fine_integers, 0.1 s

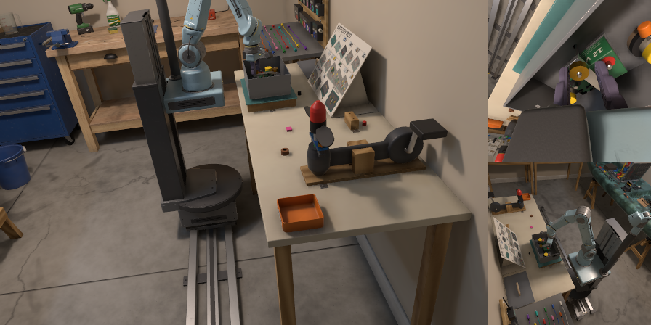R 336 -212 951, -1 0 -100, 54 84 0, 33. Base. Camera 226 -1924 1539, 1 85 -52, 99 -7 -11
33609,-21235,95131,-8783,-30102,-2,3312,0,0,0

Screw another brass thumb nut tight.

33590,-21434,96031,-7992,-30322,0,3312,1,0,1
